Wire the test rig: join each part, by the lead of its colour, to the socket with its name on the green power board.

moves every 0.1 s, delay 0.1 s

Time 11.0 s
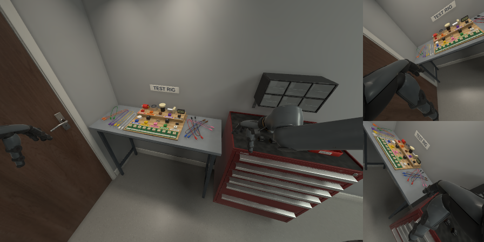C538 R570605349500600500480500598096t517487622i529606624m506607625r482607621e602507255 L366588320500600500520500402096t517513622i529394624m506393625r482393621e380595227 E489537

hold
R500503500 L500503500
R500510500e501510500 L500510500e500509500
R500518500e500518500 L500518500e500518500
R500522500e501522500 L500522500e500522500
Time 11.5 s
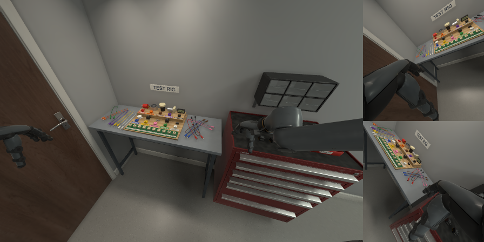C538 R570606349500600500480500598096t517487622i529606624m506607625r482607621e603507255 L366589320500600500520500402096t517513622i529394624m506393625r482393621e380594227 E489537

R500521500e502522500 L500521500e500521500
R500517500e497517499 L500518500e499519501
R500509500e495509499 L500509500e499512502
Re497502500
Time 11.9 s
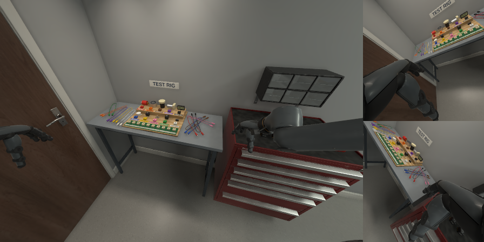C538 R570606349500600500480500598096t517487622i529606623m506607625r482607621e603508255 L366589320500600500520499402096t517513622i529394624m506393625r482393621e380595227 E489537

hold
hold
hold
hold
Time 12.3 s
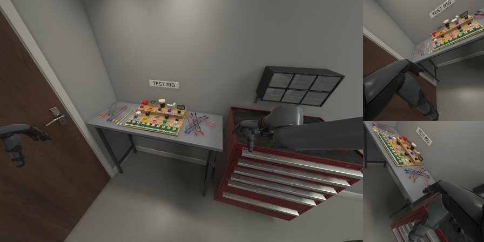C538 R570605349500600500480500598096t517487622i529606623m506607625r482607621e602507255 L366588320500600500520500402096t517513622i529394624m506393625r482393621e380595227 E489537

hold
Lr501513502
Lr504545493
Lr505561469
Lr503549451
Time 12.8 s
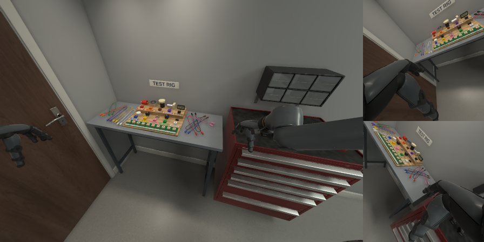C538 R570605349500600500480500598096t517487622i529606623m506607625r482607621e602507255 L366588320500600500520500402096t517513622i529394623m506393625r483401622e380595227 E489537

Lr501523455
Lr500505475
hold
Lr500500497
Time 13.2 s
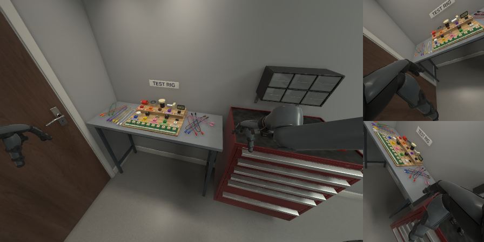C538 R570605349500600500480500598096t517487622i529606623m506607625r482607621e602507255 L366588320500600500520500402096t517513622i529394623m506393625r487460573e380595227 E489537

Lr500500498
Rr501487501 Lr500500499
Rr503461495
Rr505440469
Rr504449452
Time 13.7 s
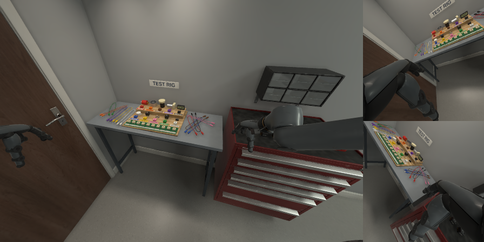C538 R570605349500600500480500598096t517487622i529606623m506607625r484590622e602507255 L366588320500600500520500402096t517513622i529394623m506393625r487460567e380595227 E489537

Rr501474453
hold
Rr500500491
Rr500500497
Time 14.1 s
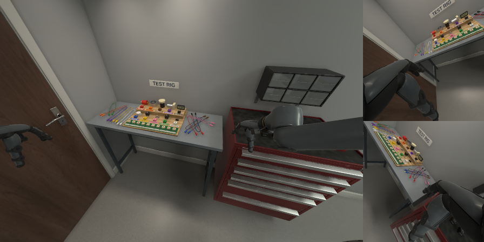C538 R570605349500600500480500598096t517487622i529606623m506607625r487540570e602507255 L366588320500600500520500402096t517513622i529394624m506393625r487460567e380595227 E489537

hold
R498501500
R496502501500499500500e507508501
R494503503500498501500e511513502
R492504504500498501500e514517504
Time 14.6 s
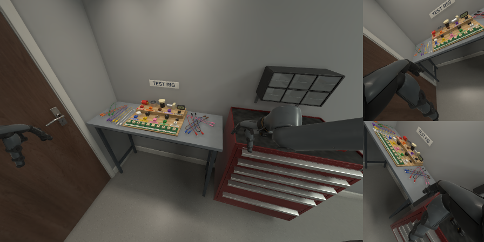C538 R570605350500600500480500598096t517487622i529606624m506607625r487540567e603509255 L366588320501600500520500402096t517513622i529394624m506393625r487460567e380595227 E489537

R489506504500497501500e517521506
R485506505500496501500e520526507
R482506505500495502500e520532508
R479506504499495502500e520537510
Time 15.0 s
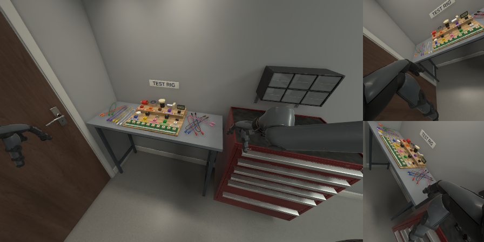C538 R565608351499600500475499597096t517487622i529606623m506607625r487540567e611518258 L366588320501600500520500402096t517513622i529394623m506393625r487460567e380595227 E489537

R477506504499494502500e518540512
R474505504499493502500
R471504502498492503500
R469503500498491503500
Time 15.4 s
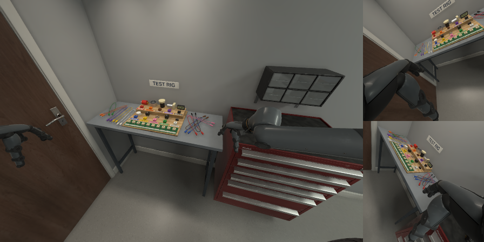C538 R554610353496600498466500594096t517487622i529606623m506607625r487540567e619536263 L366588320500600500520500402096t517513622i529394623m506393625r487460567e380595227 E489537

R467501499498490503500e503549517
R466500497498489503500e499552519
R466499496498489503500e493549519
R466497494497489503500e489547519
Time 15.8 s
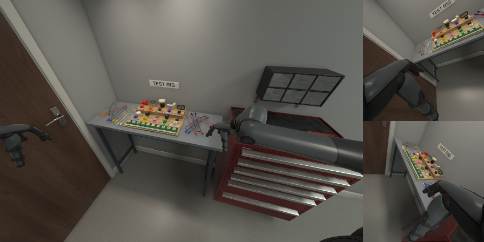C538 R542611353492600495455501589096t517487622i529606623m506607625r487540567e620558270 L366588320500600500520500402096t517513622i529394623m506393625r487460567e380595227 E489537

R467495493497488503500e485546518
R469495492498488503500e482541517
R471494491499488503500e481536515
R474494491499489503500e480532513
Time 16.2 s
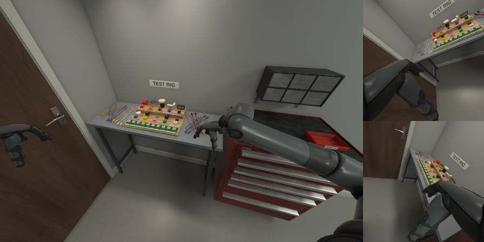C538 R526609349489599489438502578096t517487622i529606623m506607625r487540567e614577278 L366588320500600500520500402096t517513622i529394623m506393625r487460567e380595227 E489537

R477494491499490503500e481527511
R481495492499491502500e482522510
R485495493499492502500e485517508
R489495495499494501500e488512506
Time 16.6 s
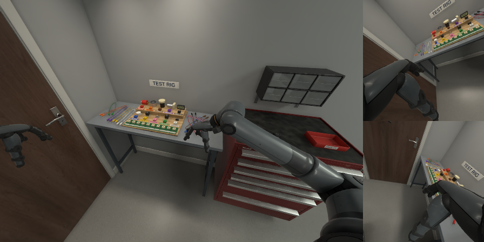C538 R515606346487598485426501567096t517487622i529606623m506607625r487540567e606589283 L366588320500600500520499402096t517513622i529394623m506393625r487460567e380595227 E489537

R493497497500497501500e492507503
R497499498500499501500e497503501
hold
hold
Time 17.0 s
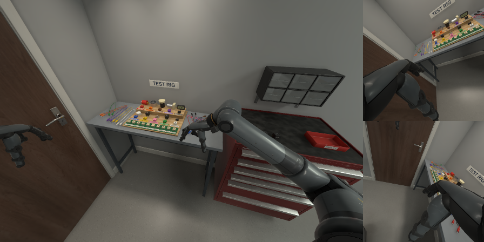C538 R512605344487598484422500563096t517487622i529606623m506607625r487540567e602593285 L366588320500600500520500402096t517513622i529394623m506393625r487460567e380595227 E489537

hold
hold
L502501501500501500500
L513503507500504500500
L532506517501509499500e500499506
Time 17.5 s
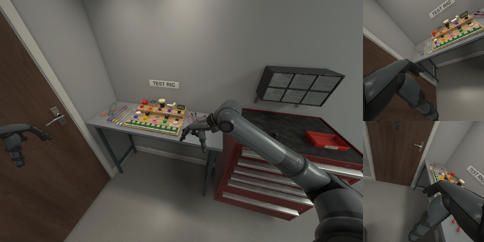C538 R512605344487598484422500563096t517487622i529606623m506607625r487540567e603593285 L366588320500600500519499402096t517513622i529394624m506393625r487460567e380595227 E489537

L555510526501515497500e500498510
L574514528501520496500e501498515
L589518525501524494500e502499517
L597521517500526492500e502498518
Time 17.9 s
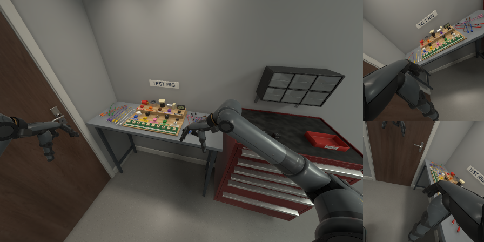C538 R512605344487598484422500563096t517487622i529606623m506607625r487540567e603593285 L388592330504600500499500400096t517513622i529394623m506393625r487460567e380594232 E489537

L597521506499525492500e502497517
L587520496498522492500e502498514
L571518490497518492500e502499511
L551513488497513494500e502499508
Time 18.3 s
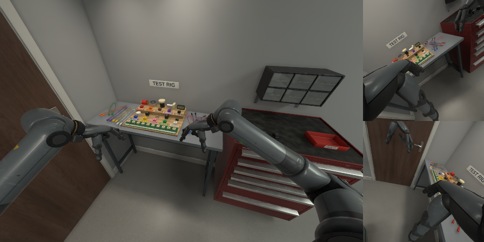C538 R512605344487598484422500563096t517487622i529606623m506607625r487540567e602593284 L428601334513599495463500407096t517513622i529394623m506393625r487460567e381593239 E489537

L529507492498507496500e501500504
hold
L502501499500501499500
hold
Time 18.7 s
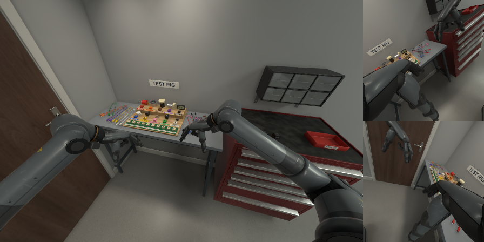C538 R512605344487598484422500563096t517487622i529606623m506607625r487540567e602593285 L443605331518598490452499412096t517513622i529394623m506393625r487460567e382593242 E489537

hold
Rt500503501i500497501m500497500 Lt500497501i500503501m500503500
Rt500508502i499492501m500491500 Lt500491502i499508501m500509500
Rt500512502i499489501m500488500 Lt500488502i499511501m500512500
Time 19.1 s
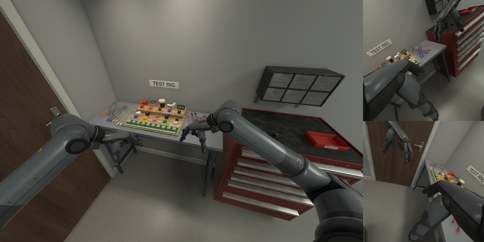C538 R512605344487598484422500563096t517488622i529604624m506605625r487540567e602593285 L443605330518598490451500413096t517512622i529396624m506395625r487460567e382593242 E489537

Rt500511501i499488500m500488500 Lt500490501i499512500m500512500
Rt500511500i499489500m500488500 Lt500489500i499511500m500512500
Rt500509500i499489500m500488500 Lt500491500i499512500m500512500
Rt500510500i499488500m500488500 Lt500490500i499512500m500512500
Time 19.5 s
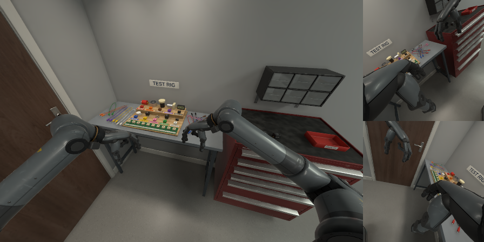C538 R512605344487598484422500563070t517503624i527589625m506590625r487540567e603593285 L443605330518598490451500413070t517497624i527411625m506410625r487460567e382593242 E489537

Rt500511500i499489500m500488500 Lt500489500i499511500m500512500
Rt500510500i499490500m500489500 Lt500490500i499506500m500510500
Rt500509500i500495500m500495500 Lt500491500i500505500m500505500
Rt500499500i500499500 Lt500498499m500502499
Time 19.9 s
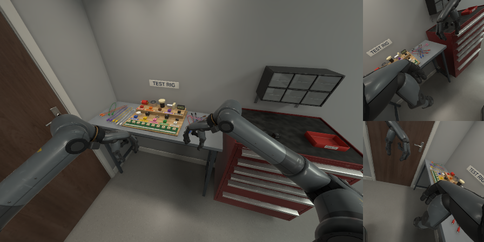C538 R512605344487598484422500563044t517515624i526575625m506575625r487540567e603593285 L443605330518598490451500413045t517485624i526423625m506424625r487460567e382593242 E489537

Rt500511498i499493499m500493498r500500499 Lt501484497i499512498m500509498r500500498
Rt500501500i500499500m500499500r500501500 Lt500498500i500502500m500502500r500500499
Rt500508498i500496499m500496499r500500499 Lt500489498i500505499m500505499
Rt500499500i500502500m500502501r500500501 Lt499505501i500496501m500496501r500500501
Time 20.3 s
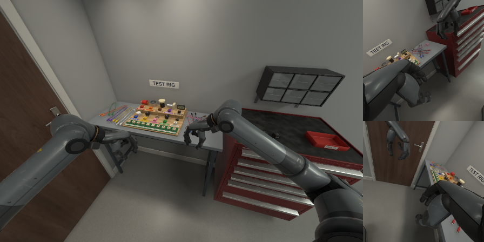C538 R512605344487598484422500563033t517521623i526571624m506571624r487540566e602593285 L443605330518598490451500413028t518475623i526431624m506430623r487460566e382593242 E489537

Lm500497501
Rm500502501
hold
Li500499500
B501500501
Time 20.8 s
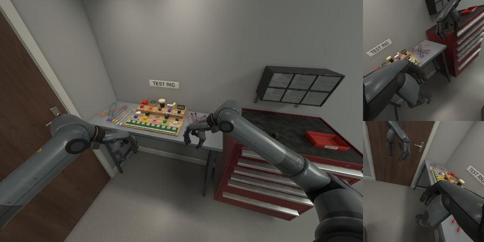C538 R512605344487598484422500563035t517521623i526573624m506573625r487540567e602593285 L443605330518598490451500413036t517480624i526427625m506427625r487460567e382593242 E489537

B505500508
B511500519
L498500501 B519501534
R497501503 B527501547
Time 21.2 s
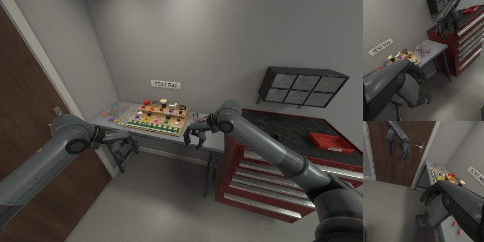C538 R512605344486598484422499563036t517521623i526573624m506573625r487540567e602593285 L443605331518598490452500413037t517480624i526427625m506427625r487460567e381593243 E489537

B534502556
L497502502 B538502562
B541503569
B544503573
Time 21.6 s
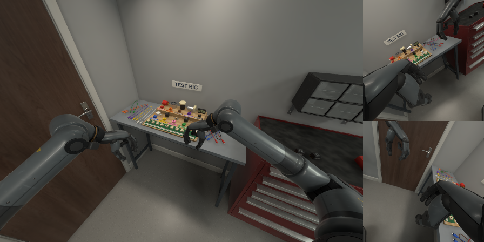C538 R512605344487598484422500563036t517521623i526573624m506573625r487540567e600593289 L443605330518598490452500413037t517480624i526427625m506427625r487460567e380593241 E489537

R499499499 B546503575
B545503574
B543503572
R499499499500499500500 B541503567
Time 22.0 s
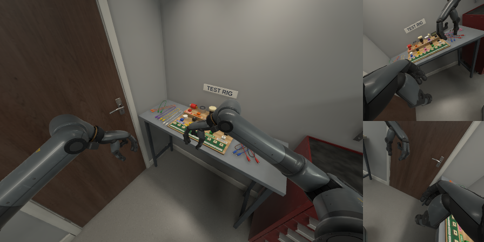C538 R511605344487598484422500563036t517521623i526573624m506573625r487540567e599593290 L443605330518598490452500413037t517480624i526427625m506427625r487460567e380593241 E489537

R499499498 B536502557
B530502548
R502499497 B523501538
L502499498 B516501526
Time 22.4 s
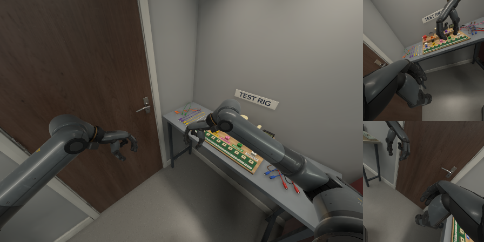C538 R512605344487598483422500562036t517521623i526573624m506573625r487540567e602593284 L443605330518598490451500413037t517480624i526427625m506427625r487460567e382593241 E489537

B509501513
R503499498500501500500 L503498499 B505501504
B510501497
B521501493
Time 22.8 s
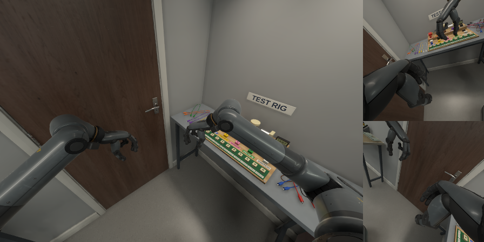C538 R512605344487598483422500563036t517521623i526573624m506573625r487540567e603593285 L443605330518598490451500413037t517480624i526427625m506427625r487460567e382593242 E489537

L499502503 B533500489
B542500483
B550499481
R500501502500500500500 B557499480
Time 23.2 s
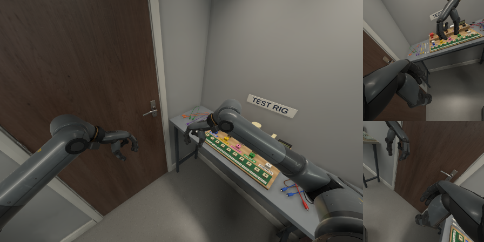C538 R512605344487598484422500563036t517521623i526573624m506573625r487540567e603593285 L443605331518598490452500413037t517480624i526427625m506427625r487460567e382593243 E489537

R501500500 B561499478
B563499478
B564498478
B562498479
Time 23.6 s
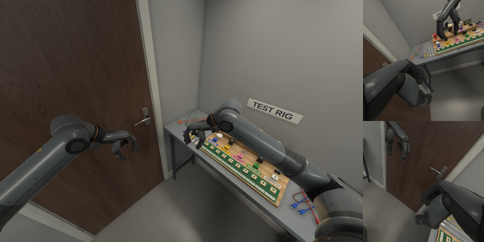C538 R512605344487598484422500563036t517521623i526573624m506573625r487540567e602593285 L443605331518598490452500413037t517480624i526427625m506427625r487460567e382593242 E489537

B557499482
B551499485
B544499486
B535499488
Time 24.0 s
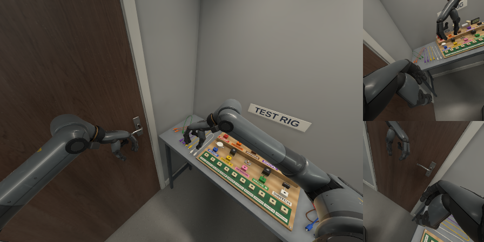C538 R512606344487598483422500563036t517521623i526573624m506573625r487540567e603593283 L443606330518598489451499413037t517480624i526427625m506427625r487460567e382593241 E489537

B524499493
B512499497
B504499498
B502499493
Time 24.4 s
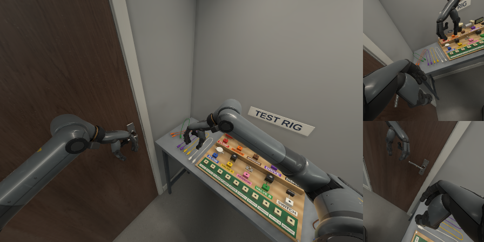C538 R512606344487598483422500563036t517521623i526573624m506573625r487540567e603593283 L443606330518598489451499413037t517480624i526427625m506427625r487460567e382593241 E489537

B505499481
B508499468
B511499458
R502502503 L502501504 B513499450
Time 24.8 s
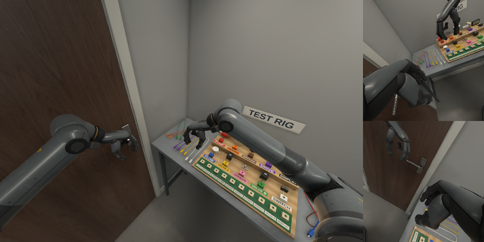C538 R512605344487598484422500563036t517521623i526573624m506573625r487540567e603593286 L443605331518598490452500413037t517480624i526427625m506427625r487460567e382593243 E489537

R502500500 B516499442
B517498436
R501499499 B518498431
R501500500 L501500500 B520498426
